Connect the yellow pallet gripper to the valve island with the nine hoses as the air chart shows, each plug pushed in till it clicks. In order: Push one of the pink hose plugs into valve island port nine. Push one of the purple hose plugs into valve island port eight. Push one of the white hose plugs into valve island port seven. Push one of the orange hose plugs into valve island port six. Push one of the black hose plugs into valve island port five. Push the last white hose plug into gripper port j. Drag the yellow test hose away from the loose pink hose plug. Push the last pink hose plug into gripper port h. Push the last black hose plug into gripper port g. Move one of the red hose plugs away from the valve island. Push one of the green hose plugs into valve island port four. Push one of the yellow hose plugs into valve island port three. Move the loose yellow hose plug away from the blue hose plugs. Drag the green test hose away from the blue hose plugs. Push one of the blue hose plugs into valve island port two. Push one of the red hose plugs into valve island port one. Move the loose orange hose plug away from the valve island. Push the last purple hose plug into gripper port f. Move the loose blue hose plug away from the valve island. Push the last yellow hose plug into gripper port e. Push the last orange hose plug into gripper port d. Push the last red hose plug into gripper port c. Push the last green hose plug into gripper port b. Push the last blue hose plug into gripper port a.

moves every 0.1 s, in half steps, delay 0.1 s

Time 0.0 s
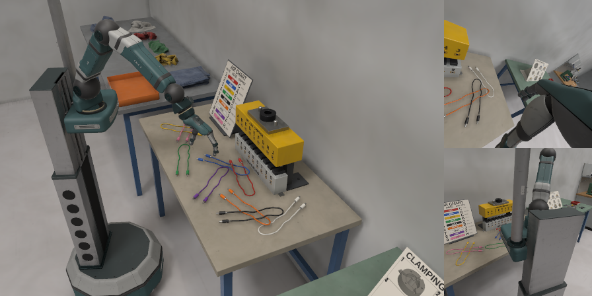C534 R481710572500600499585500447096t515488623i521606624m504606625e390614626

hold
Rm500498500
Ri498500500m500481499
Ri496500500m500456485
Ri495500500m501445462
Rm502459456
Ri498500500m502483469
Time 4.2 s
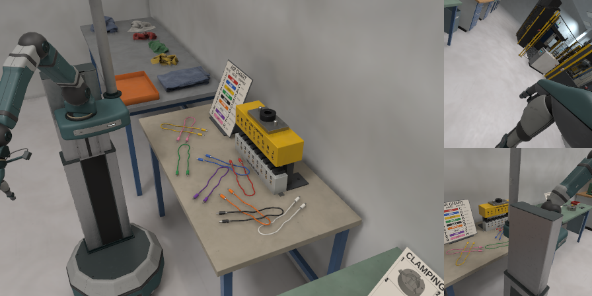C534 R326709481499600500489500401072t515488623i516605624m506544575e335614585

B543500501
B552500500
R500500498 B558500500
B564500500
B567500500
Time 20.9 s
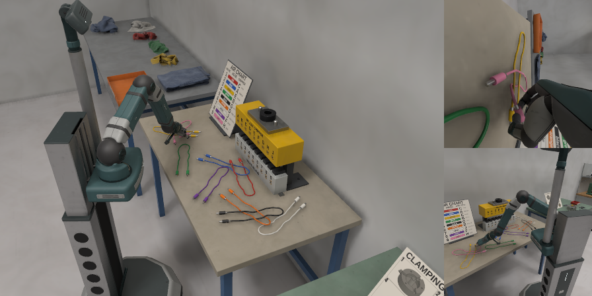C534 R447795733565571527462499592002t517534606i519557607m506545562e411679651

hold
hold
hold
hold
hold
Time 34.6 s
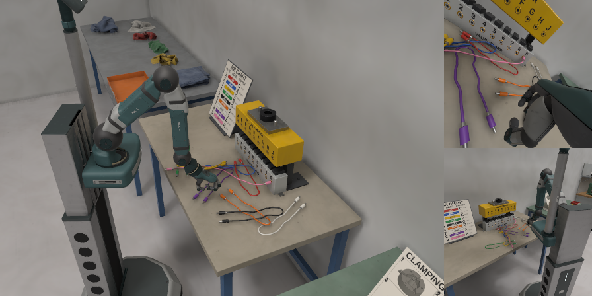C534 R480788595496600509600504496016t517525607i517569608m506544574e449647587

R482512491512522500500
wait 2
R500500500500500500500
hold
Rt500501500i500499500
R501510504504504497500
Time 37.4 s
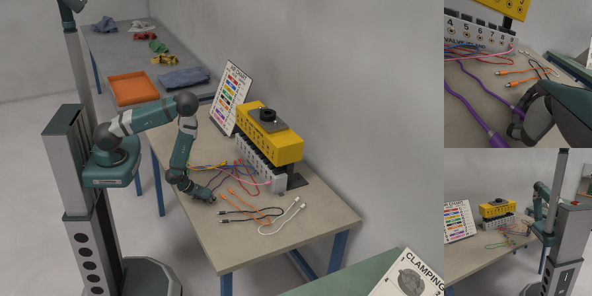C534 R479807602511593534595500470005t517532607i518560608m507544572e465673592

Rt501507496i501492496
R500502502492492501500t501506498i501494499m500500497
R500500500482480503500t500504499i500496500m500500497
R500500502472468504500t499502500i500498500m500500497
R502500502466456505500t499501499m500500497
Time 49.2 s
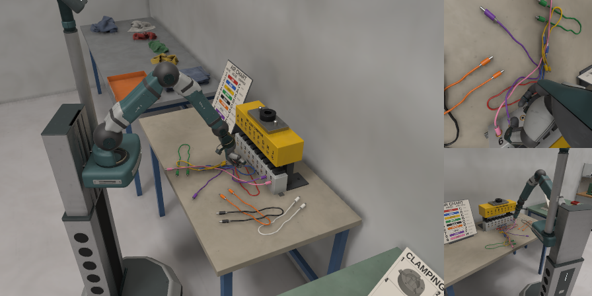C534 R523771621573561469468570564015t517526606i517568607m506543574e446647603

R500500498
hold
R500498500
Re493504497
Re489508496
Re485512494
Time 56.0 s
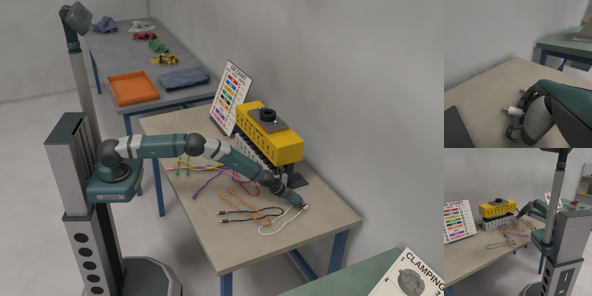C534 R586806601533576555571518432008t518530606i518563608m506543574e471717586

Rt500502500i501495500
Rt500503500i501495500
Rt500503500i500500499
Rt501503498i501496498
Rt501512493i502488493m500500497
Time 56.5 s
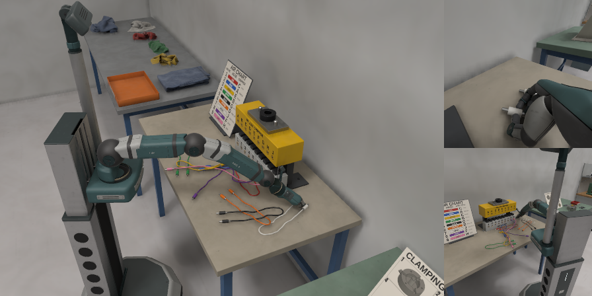C534 R586806601533576555571518432003t517533607i518559608m506543574e471717586

Rt503519489i504481489
Rt502520487i504480487m500500497
R498502502t502520488m500500497
R498490502t502521487m500500497
R498474502m500500497
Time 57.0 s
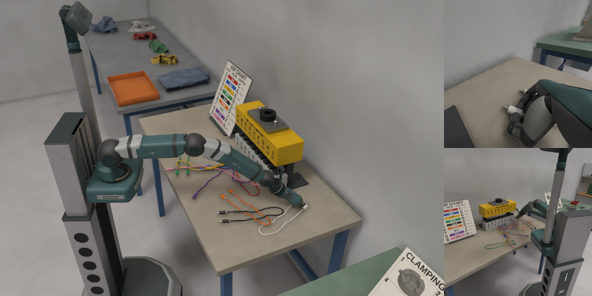C534 R586806601533576555571518432001t519534606i518558608m507543570e471717586

R500464502t501519488i504481487m500500497
R498466500t501515491i503484490m500500497
R500480500t500511494i502488493m500500497
Rt500509495i502489494m500500497
hold
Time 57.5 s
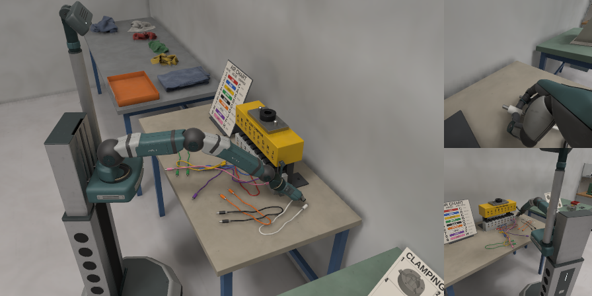C534 R586799601533577555571519432001t519534606i518558608m507544565e470711586

Rm500501498
hold
hold
hold
R500498498
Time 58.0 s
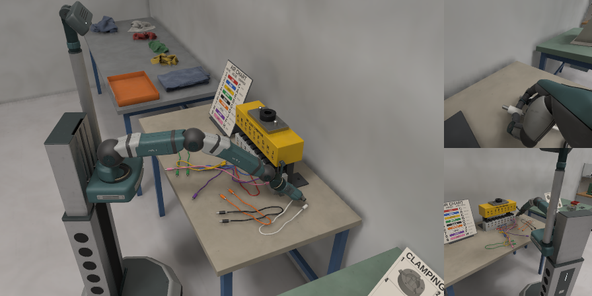C534 R586799601533577555571519432002t518534606i519558608m507544563e470711586

hold
hold
hold
hold
hold
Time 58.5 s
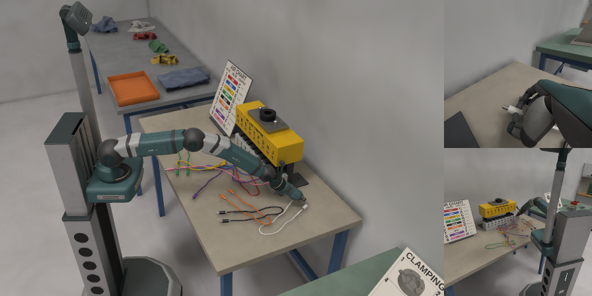C534 R586799601533577555571519432002t518534606i519558608m507544563e470711586

hold
hold
hold
hold
hold
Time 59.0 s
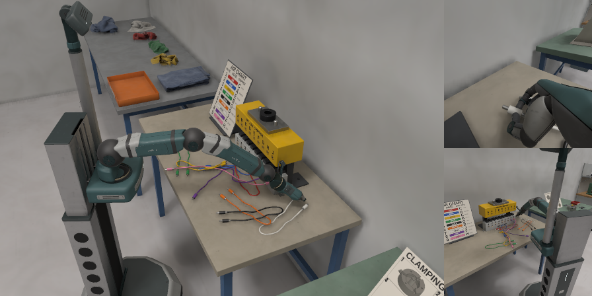C534 R586799601533577555571519432002t518534606i519558608m507544563e470711586

hold
R491494491491492505500
R481488481479480511500
R469480470468468517500t501511494m500501500
R462474461459454525500t501509495
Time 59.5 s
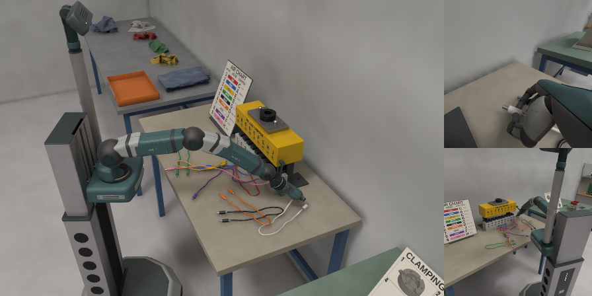C534 R583798598523583550576516437002t519534606i519558608m507545562e469706584

R452472451454440531500t501510494
R445474444453430536500t501513493i502487492
R440482442456422539500t501515492i503485491
R440492442462418540500t501517490i503483489
R438500443468416541500t502519489i504482488
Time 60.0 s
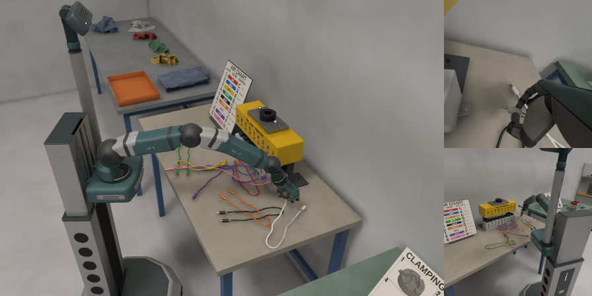C534 R569793585481597517595522477002t519534606i519557608m507545562e468703580

R436502441476414540500t502521487i505480486
R434504439482412541500
R432504440490410540500
R430506440496410541500
R430504438504410540500
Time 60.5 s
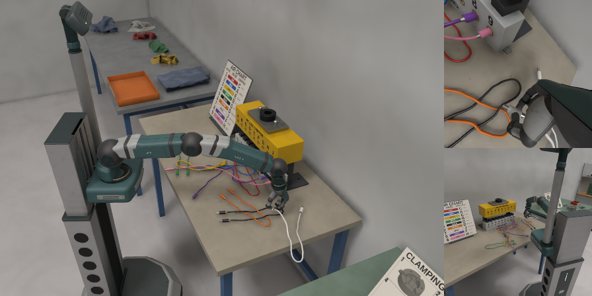C534 R549793566455582465568557546002t519534606i518557608m507545562e470711574

R427504436512410541500
R425504435520412539500
R423508433528414538500
R422512431536416537500
R425518433544422536500
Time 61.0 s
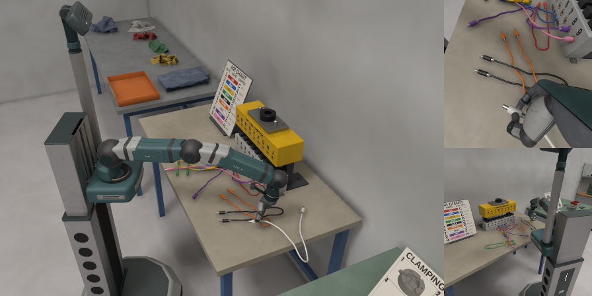C534 R532793549466576445500559581002t519534606i518557608m507545562e469713568

R427524434547432531500
R430526440542452522500
R431528448533470515500
R435530458517490507500
R440530463507504503500
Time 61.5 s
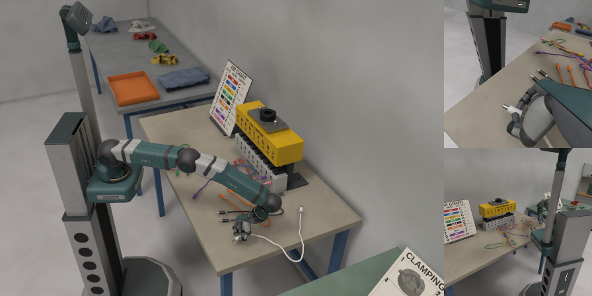C534 R514800533475588459446522581002t519534607i518557608m507545562e467715556

R446526468500510502500
R455522473500510500500
R473514484500506500500
Rt501519488i504482487
Rt500515491i503485490
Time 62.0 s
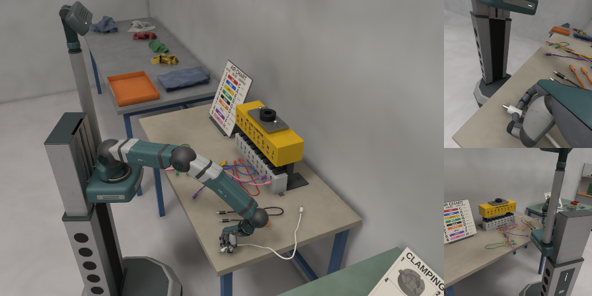C534 R501806525472589463450519584002t519534607i518557608m507545562e463709550

Rt500512493i503488492m500500499
Rt500509495i502490494
hold
Rt500505498i501495497
Rt500501500i499500500m500500501
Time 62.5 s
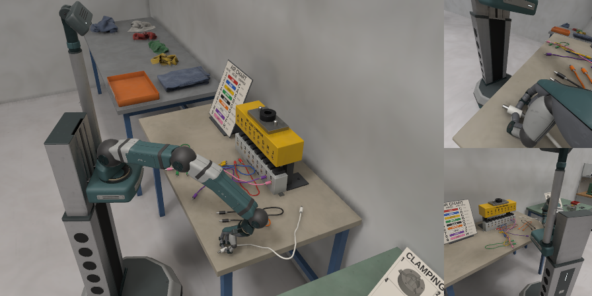C534 R501806525471589463450519584002t519534606i519557608m507545562e463709550

Rt500498500i499502500
Rt500496501i499504500
Rt499491500i499511499m500499503
Rt499491501i499512499m500499506
Rt499496499i499511499
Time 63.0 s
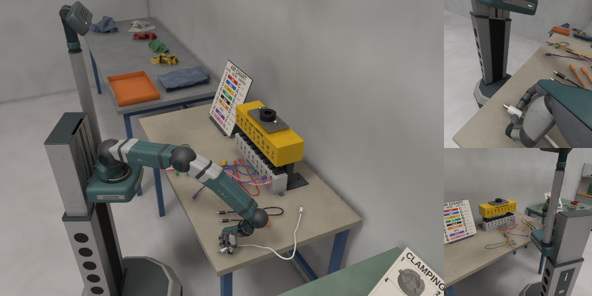C534 R501806525471589463450519584013t518527607i518564607m507545564e463709550

Rt499501499m500500506
R503492504t499502499m500500505
R505474509500498500500i499502501m500499505
R508450513i500498501
R508432511498500500500i500496501
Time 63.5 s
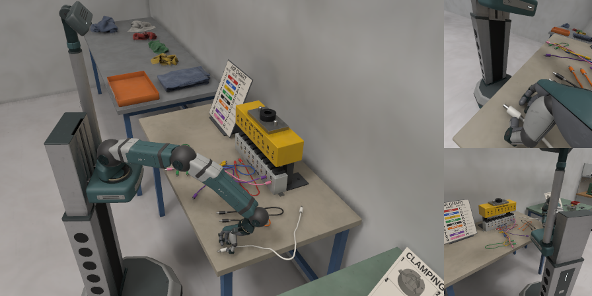C534 R502804526472589463449519584018t517526606i517573607m507544572e463707550

R505438505488514498500
R498462500470538492500
R493484497458562488500i500499500
R493496495453576485500
R493502491455584483500
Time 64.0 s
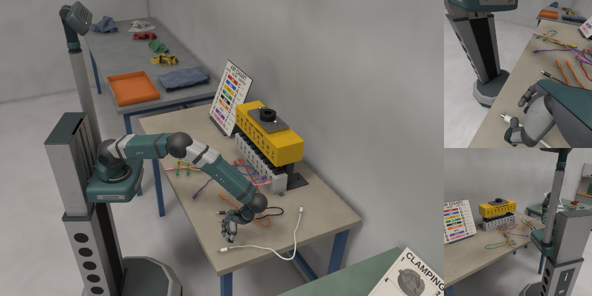C534 R502792527463580454480542589015t517526606i517568608m507543574e459691553

R490502489458588480500
R490502487464590479500
R490500485468592477500
R490500485472592476500
R490500485478592475500
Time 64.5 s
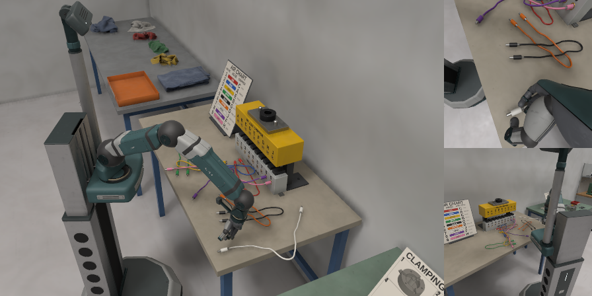C534 R499792525443574464547565560015t517526606i517568608m507543574e453681552

R488500486482592473500
R488498486486592472500
R486498486489592469500
R484498486493592467500
R482498489496592464500
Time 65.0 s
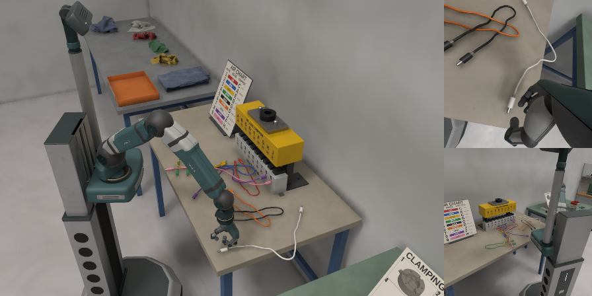C534 R496792522451587505585549483015t517526606i517568608m507543574e442667550

R482498489502592463500
R480500489506590461500
R478502489507588456500
R478502489511582456500
R478502491513576455500
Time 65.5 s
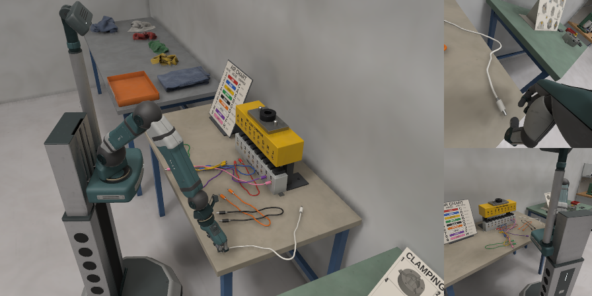C534 R493793521495595530561526425015t517526606i517568608m507543574e435661550

R483504493512562462500
R487504494510544470500
R491502495507528481500
hold
hold
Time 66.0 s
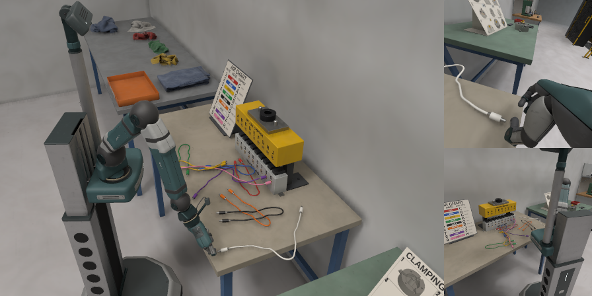C534 R490793519541586530524522405015t517526606i517568608m507543574e433661548

hold
R511510506494490501500
R522518513486480500500
R537530518480468499500
R546536523474462500500
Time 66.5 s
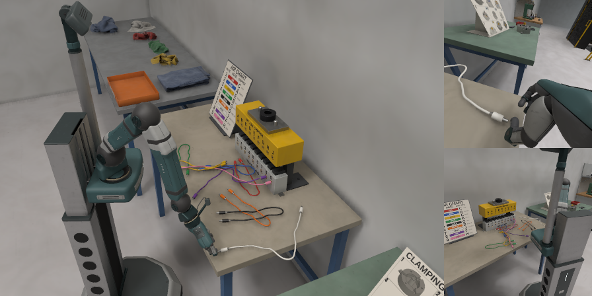C534 R493795521538588528533515407015t517526606i517568608m507543574e437664548

R542540524476464500500
R534538521480472499500
R520536513488482500500
R509532507
R502520502
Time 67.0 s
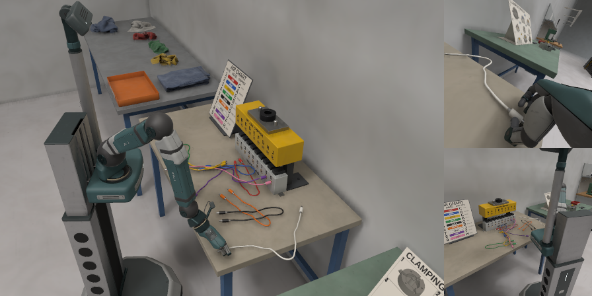C534 R501805525531593521555501417015t517526606i517568608m507543574e445673548

R500508500500500498500
hold
Rm499500501
Rt500504500i500495500
Rm500500501
